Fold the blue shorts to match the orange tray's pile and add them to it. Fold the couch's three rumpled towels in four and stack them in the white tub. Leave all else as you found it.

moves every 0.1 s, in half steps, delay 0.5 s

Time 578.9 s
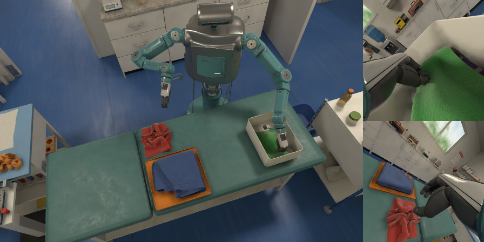C557 R459818492494595471479470407040t515520624i521574625m504575625e412796575 L639877430504599486473514595000t514455624i522451625m504456624e646810527

L500486500t505475487i497516492m501505496
L500470500t503495496i499499498m500490500
L499450502503500499500t501517501i500481501m499475501
L498438506504500500500t501527501i499476500m500472501
L496430509i500483500
L492432514504502502500t500517500i499487499m500489500
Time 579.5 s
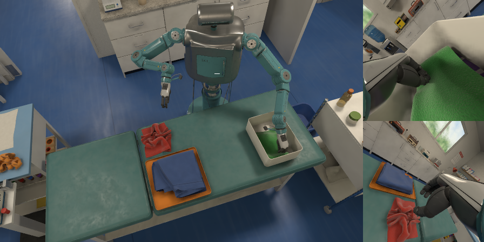C557 R459818491494595471479470407040t515520624i521574625m504575625e412796575 L639876429504599486473515595000t514455624i522451625m504455624e646809527

L489434521m500495500
L487434527504502502500
L483436534506502502500e532454516
L481440540506502502500
L480448542506504502500
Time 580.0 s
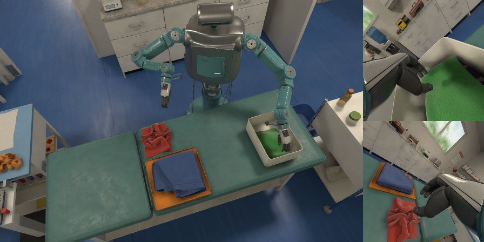C557 R459818491494595471479470407040t515520624i521574625m504575625e412796575 L638860431504599488473513596038t516480624i522427625m504425625e652802529

L479454541
L479458541504504502500
L478460543504504500500
L476462546506506500500
L474464547506506502500
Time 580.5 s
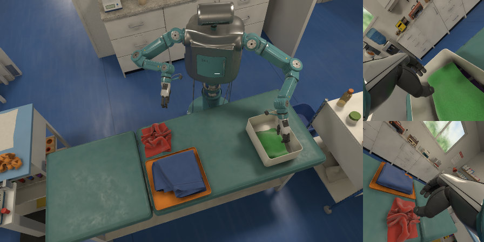C557 R459818491494595471479470407040t515520624i521574625m504575625e412796575 L634844440503600491475509596045t515483624i521423625m504423625e660791533

L472464551504506502500
L471466553504504502500
L468468556504504502500
L467472558504506500500
L466476561506506500500
